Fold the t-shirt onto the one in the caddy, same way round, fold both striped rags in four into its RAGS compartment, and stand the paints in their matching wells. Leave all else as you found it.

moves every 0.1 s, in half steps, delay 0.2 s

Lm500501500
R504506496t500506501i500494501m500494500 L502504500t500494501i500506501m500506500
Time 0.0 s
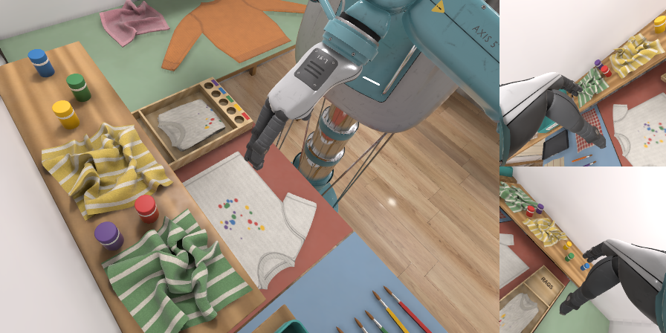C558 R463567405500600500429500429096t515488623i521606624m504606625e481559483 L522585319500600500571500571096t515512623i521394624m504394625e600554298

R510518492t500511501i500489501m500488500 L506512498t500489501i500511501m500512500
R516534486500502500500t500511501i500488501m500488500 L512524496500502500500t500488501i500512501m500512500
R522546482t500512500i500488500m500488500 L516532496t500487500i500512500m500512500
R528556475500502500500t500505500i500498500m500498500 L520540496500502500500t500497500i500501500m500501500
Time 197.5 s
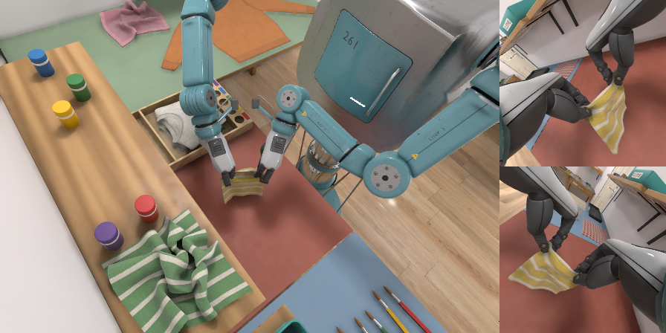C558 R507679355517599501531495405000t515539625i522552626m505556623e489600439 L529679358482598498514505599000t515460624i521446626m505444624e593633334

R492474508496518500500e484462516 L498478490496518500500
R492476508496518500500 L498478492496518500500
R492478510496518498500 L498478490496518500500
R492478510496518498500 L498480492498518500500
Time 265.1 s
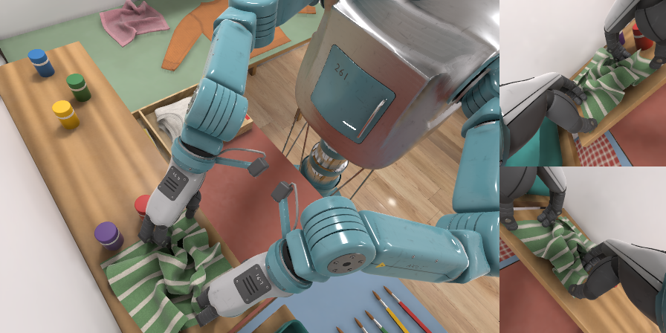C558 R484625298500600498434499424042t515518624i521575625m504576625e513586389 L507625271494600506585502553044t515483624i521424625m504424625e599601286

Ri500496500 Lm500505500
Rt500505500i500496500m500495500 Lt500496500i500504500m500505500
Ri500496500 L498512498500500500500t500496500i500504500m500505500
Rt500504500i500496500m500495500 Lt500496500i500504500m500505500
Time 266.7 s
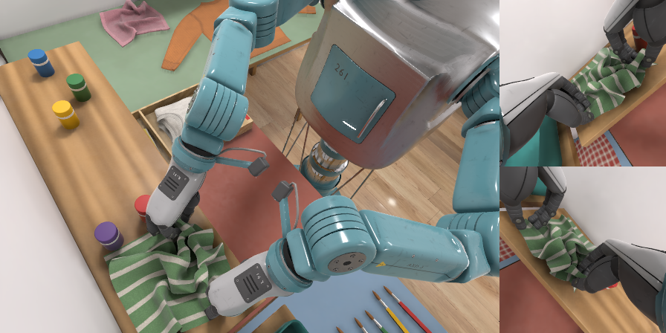C558 R484625298500600498434498424007t515533625i521555626m504553626e513586389 L507625272493600506585502553009t515469625i521444625m504445625e599601285

R496510498t500504499i500493498 L498512498t500493499i500506499m500505500
R496510498t501512497i499493498 Lt500493499i500506498m500505500
Rt502523492i499487495m501493496 Lt500498499m500505500
Rt503532486i498481491m501490494 Lt501487496i499508497m500503498
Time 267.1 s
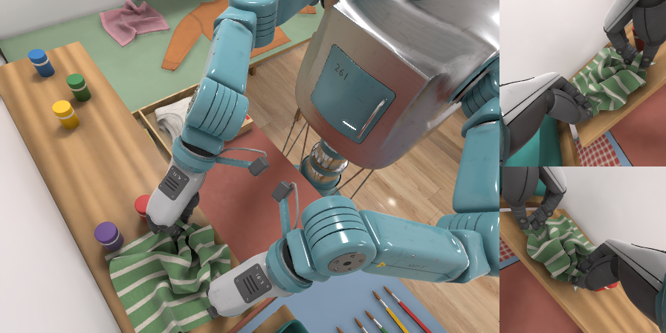C558 R484625298499600498435498424002t515534626i521551626m504550626e513585389 L507625271493600506585503553000t515464625i521448626m504450625e599601285

R498508498t504534485i497480490m501489494 Lt503476491i498515494m500506496
Lt504468486i497520491m501508495
hold
R500510498 Lt503469486
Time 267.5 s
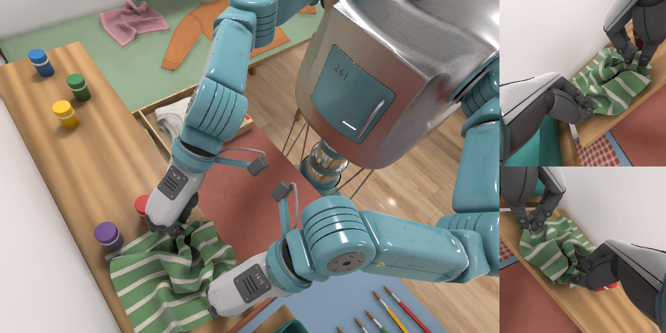C558 R484625298499600498434498425000t515537625i522551626m502548625e513585389 L507625271493600506585503553000t515463625i524451625m504452625e599601286

R500510498
L500512498i496520490
hold
hold
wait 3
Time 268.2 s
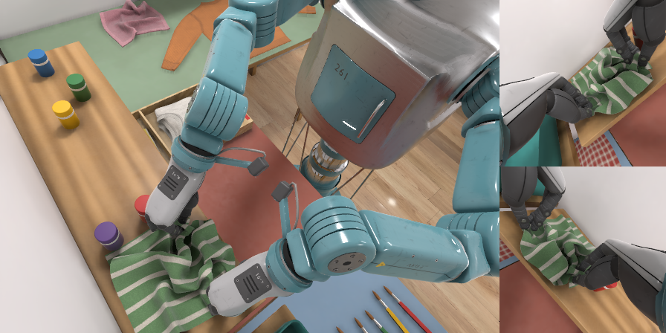C558 R484625298499600498434498425000t515537625i523551626m502548625e513586389 L507625272493600506585503553000t515461625i523449626m506452624e599601285

L500514498
hold
L500512498m499508496
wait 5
L500514498
hold
hold
R500504498 L500508496
R502498498 L502500496
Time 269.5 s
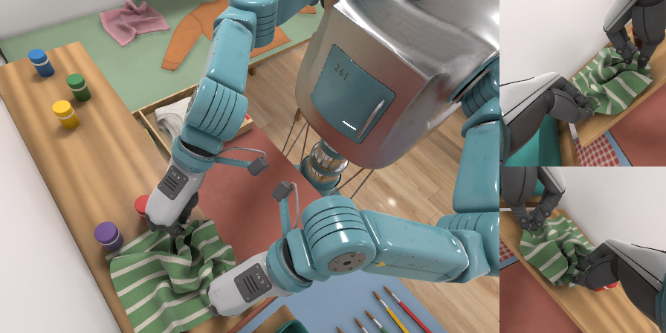C558 R484625298499600498434498425000t515537625i523551626m502548625e513586389 L507625272493600506585503553000t515461625i523450626m504453624e599601285

R504488498 L504490496
R506478498 L504478496
R508468500502498502500 L506468498
R508464500 L506464498
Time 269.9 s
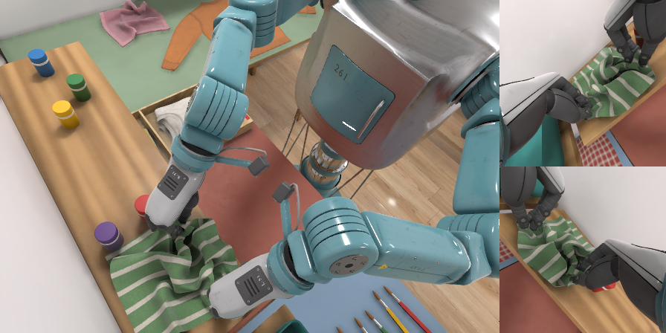C558 R484623298499600498434499424000t515538625i523551626m502548625e513585389 L507624271494600506584502553000t514461624i523450626m504453624e600601285

R506464500500502500500 L506466498502500498500
R506466500e510472496 L506466498
R506466500500502498500 L506464498
R506466500500504498500 L508464498
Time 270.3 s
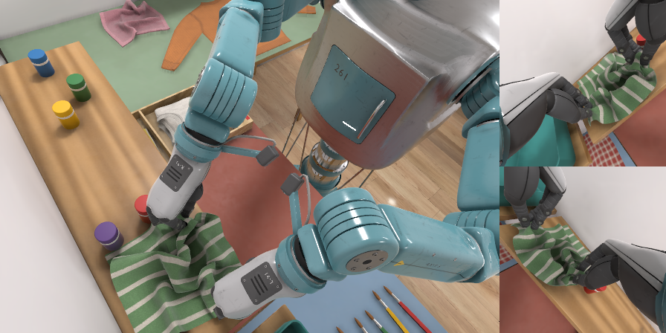C558 R486616298499600499434499425000t515538625i523551626m502548625e515581388 L508616270494600507585501553000t514461625i523450626m504453624e599597285

R508468500 L508468498
R506470502498502500500 L506474498
R504478502498502500500 L504478498
R502484502 L504484500
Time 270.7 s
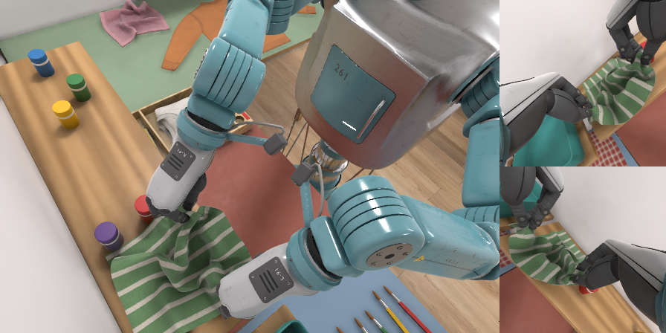C558 R487609298500600499433499426000t515538625i523551626m502548625e519576387 L510609270494600507585501553000t514461625i523450626m504453624e599593285

hold
hold
hold
hold
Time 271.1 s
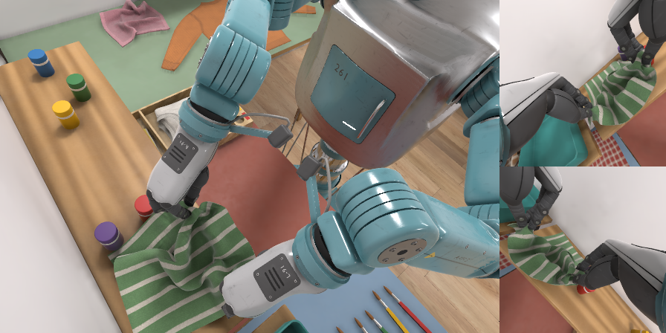C558 R488606298500600498432498426000t515538625i523551626m502548625e519574387 L511606270494600507585501553000t514461625i523450626m504453624e598592285

hold
R504490496 L504488498
R510476492500502498500 L508476496
R518464492498502498500 L514462494
R524456494e554478481 L520456496
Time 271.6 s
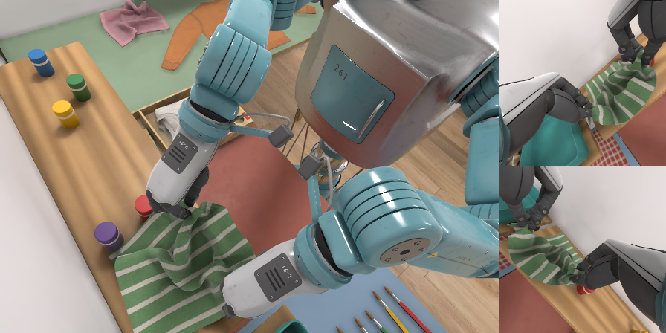C558 R488604298500600498432499426000t515538625i523551626m502548625e520574386 L511604270494600507585501553000t514461625i523450626m504453624e598591285

R524450500498502500500e550474487 L524448500498502502500
R528448503498504498500e530472499 L528446503
R530444509e498464514 L532442507
R534444517500502500500 L534444513498500498500
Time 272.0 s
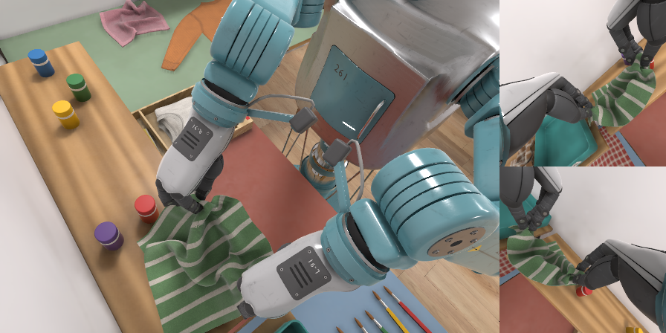C558 R493595297501600497431498428000t515538625i523551626m502547625e531569382 L516595269494600506585502553000t514461625i523450626m504453624e600587285

R537450529 L538450519498502498500
R541456535 L541456525
R541472541500502498500 L541474533498502498500e530486491
R541488547500504498500 L541488539e528496491
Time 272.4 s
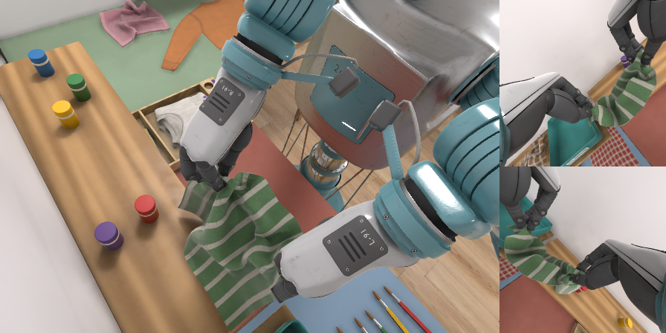C558 R501583301501600496430498429000t515538625i523551626m502547625e527560388 L523583272494600505585502552000t514461625i523450626m504453624e603582284

R539498557e445476559 L541498549e528508487
R535504567498502500500 L543502555500502500500
R529508569498502500500 L539506555498502500500
R521504566498502500500 L531504551498502500500e528494493
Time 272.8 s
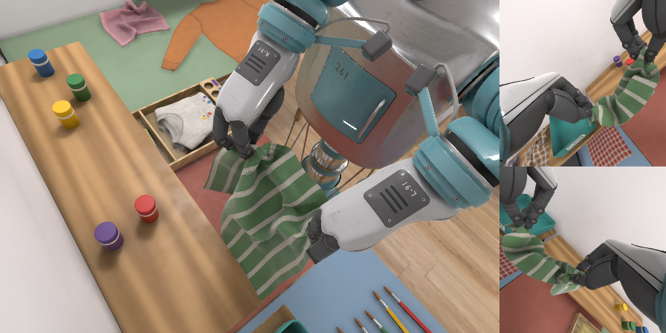C558 R509581312501600495428497430000t515538625i523551626m502547625e515553400 L532581281495600504586503551000t514461625i523450626m504453624e609581282

R509508552500502498500 L517508540e526486495
R497512540500502498500 L505512528500502500500e512496498
R487524532500502500500 L494524520
R481536530 L490536518
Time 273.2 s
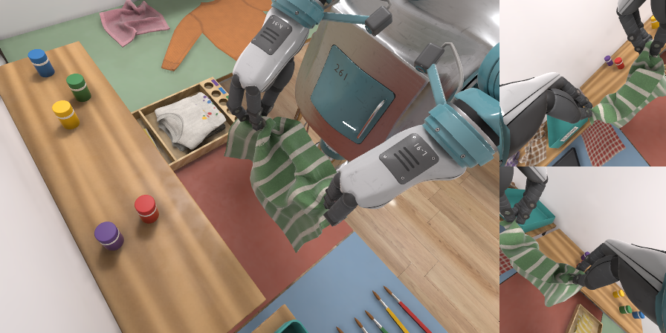C558 R513582325501600493427496432000t515538625i523551626m502547625e506551412 L538582291494600502586504550000t514461624i523450626m504453624e615580280

R479546530502502500500 L486546520
R477556530e471520531 L484556520500502502500
R477564530500502500500e471522533 L484564520
R477568530500502500500e471528531 L484568520
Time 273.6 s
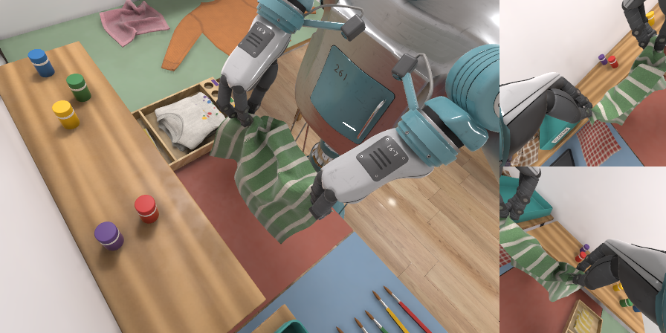C558 R509590331500600493426496433000t515538625i523551626m502547625e500554418 L536590296494600502587504550000t514461624i523450626m504453624e614584280

R477570528500502500500e473532527 L482570520
R477568526500502500500e475532527 L482568518500502502500
R476564522e478530522 L484564516
R478560520500502502500 L486560514
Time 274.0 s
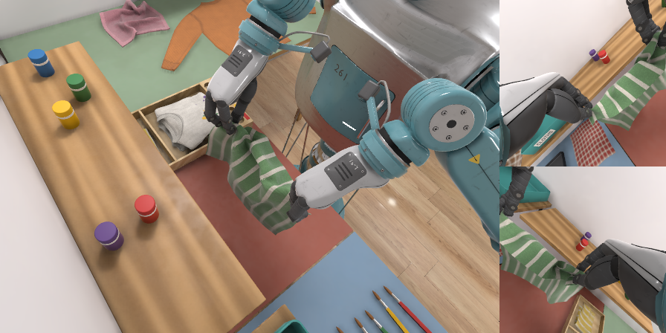C558 R504605338500600493425495434000t515538625i523551626m502547625e494560425 L532605300493600502587505549000t514461624i523450626m504453624e614591280

R480560520 L484560514
R480560518498500500500 L484560512498500500500e490540506
R478560516 L484560512498500502500
R480560516 L484558512
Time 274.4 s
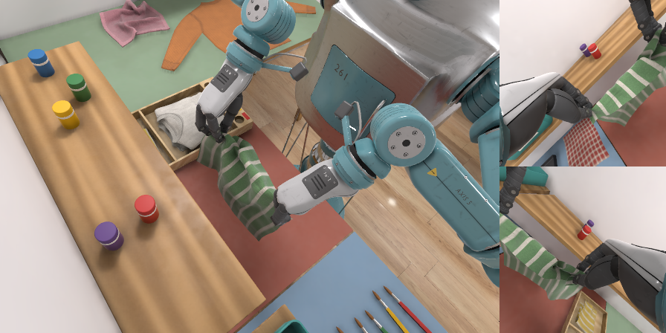C558 R499618342499600493425495435000t515538625i523551626m502547625e490566429 L529618303493600502587506548000t514461624i523450626m504453624e614598280

R484556514500500502500 L486556508
R486550510e492522508 L488550506
R488540506e494514506 L490540504
R492528504 L492530504498500502500
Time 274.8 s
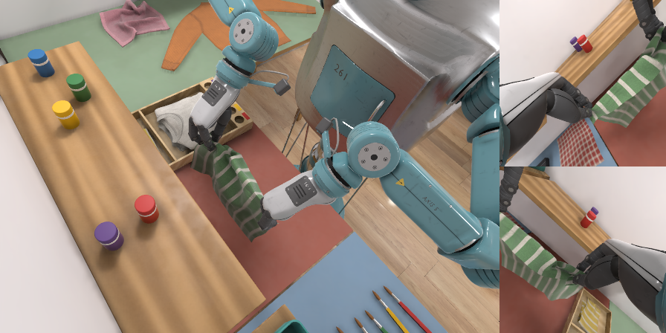C558 R495629345499600492425494434000t515538625i523551626m502547625e486574433 L526629305492600501587507548000t514461624i523450626m504453624e612606282

R494514504 L496514502
R498504502498500500500
L500500500
hold
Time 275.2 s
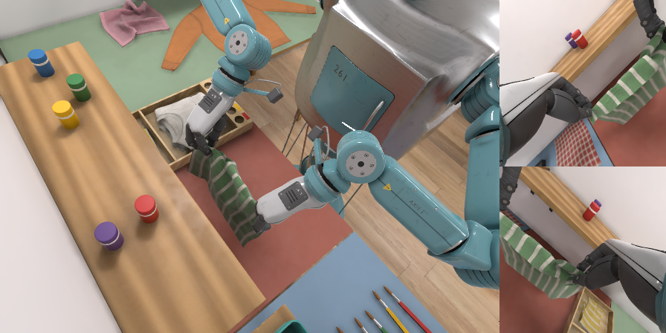C558 R493636346499600492425494435000t515538625i523551626m502547625e486576434 L524636306491600500587508548000t514461624i523450626m504453624e612609282

hold
hold
hold
hold
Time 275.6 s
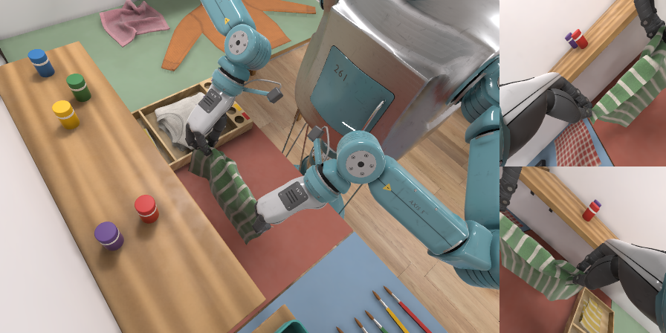C558 R493636346499600491425493435000t515538625i523551626m502547625e486577434 L524636306491600501587508548000t514461624i523450626m504453624e612609282

hold
hold
hold
hold
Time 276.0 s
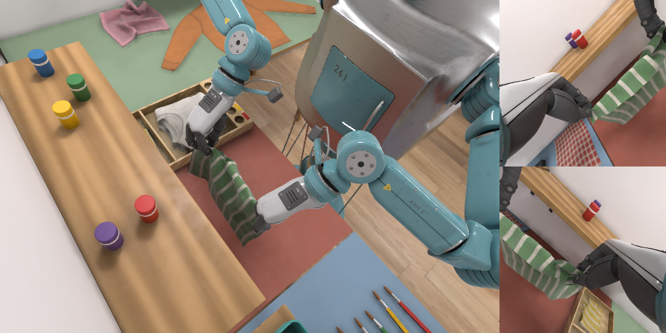C558 R493636346499600491425493435000t515538625i523551626m502547625e486577434 L524636306491600501587508548000t514461624i523450626m504453624e612609282

hold
hold
hold
R496508500 L496500500
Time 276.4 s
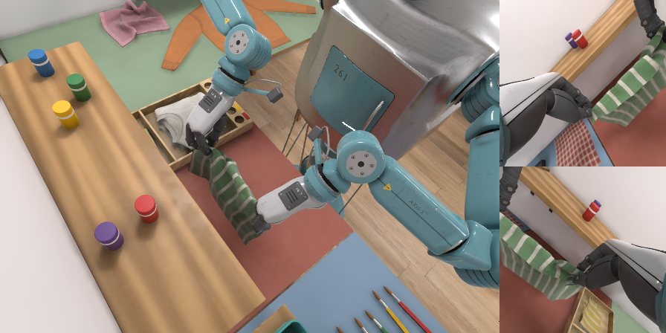C558 R493636346499600491425493434000t515538625i523551626m502547625e486577434 L524636306491600501587508548000t514461624i523450626m504453624e612609282

R490516502 L490500500
R484526504500500502500 L486502502
R480534506 L482506502500498500500
R480540506 L482510502
R478542506498500502500 L482512504500498502500
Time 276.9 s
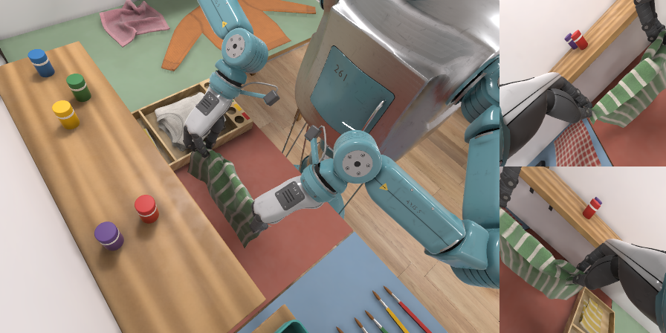C558 R492639347498600491425493434000t515538625i523551626m502547625e485579435 L522636306491600501587508548000t514461624i523450626m504453624e610609283

R480546508 L484514506
R484548508498500502500e498522504 L486518506498498502500
R488546508 L488520506498498502500
R490546508 L492522504500498502500
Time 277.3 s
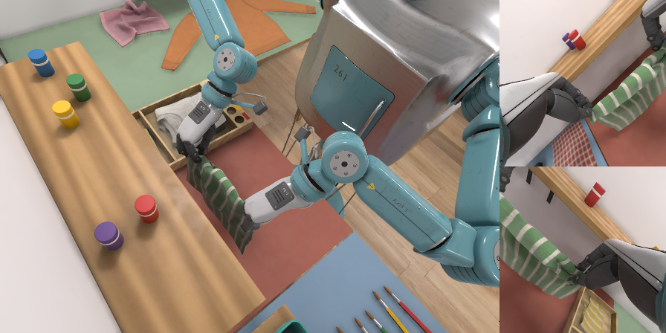C558 R487648348497600491425492434000t515538625i523551626m502547625e484584437 L519638307490600501586508550000t514461624i523450626m504453624e607611284

R490548506498500502500 L494524504500498502500
R492548506 L494524504
R494548508 L498530506500498500500
R496550508 L502536504
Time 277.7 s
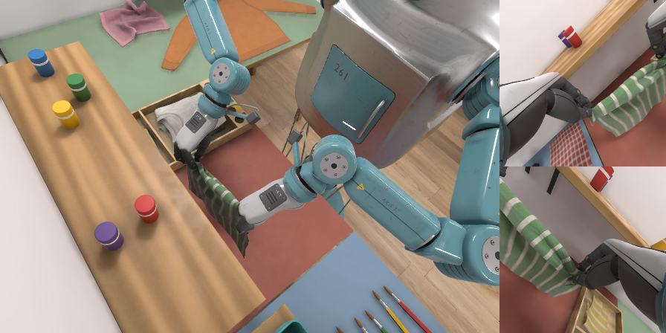C558 R485658350496599490425490435000t515538625i523551626m502547625e484590438 L517643308489599500586510551000t514461624i523450626m504453624e606613286

R500550508502500500500e502524494 L504542506500500498500
R504548508502500498500e502520494 L508548510502500498500
R506544510 L510546512502500498500
R508538512502500498500 L514540514
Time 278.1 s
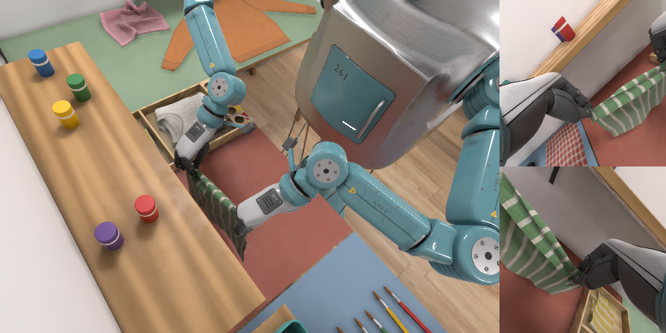C558 R484669351496599490425490434000t515538625i523551626m502547625e484596438 L517651309490599500585509551000t514461624i523449626m504453624e607617287

R514534514 L520534516502500498500
R520530516502500498500 L526534519502500496500e514510500
R522528518502500496500 L530532523502500496500
R522524520502500496500 L535530525
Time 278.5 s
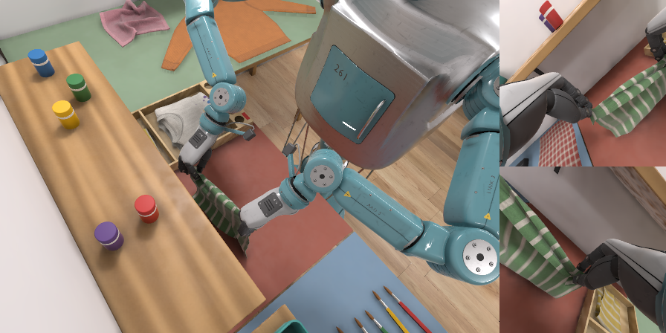C558 R486677354497600491425492434000t515538625i523551626m502547625e484601438 L520659312491600501585507552000t514461624i523449626m504453624e609622288

R524524520504500498500 L537530525502500498500
R524522520504500498500 L537530525502500496500
R524522518e502508500 L532530523502500496500
R522520518502500498500 L530530523502500496500
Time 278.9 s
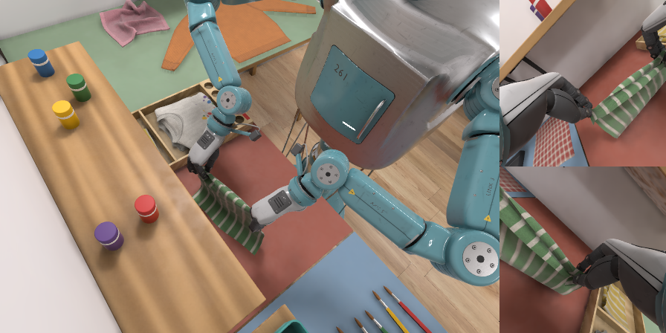C558 R491683358499600493425495434000t515538625i523551626m502547625e484604439 L527666317493600502585505552000t514461624i523449626m504453624e613625288

R520520516502500498500 L530532523502500496500
R520520516502500496500 L530532521502500496500
R520518516502500496500 L530532521502500496500
R520516514504500498500 L530530523
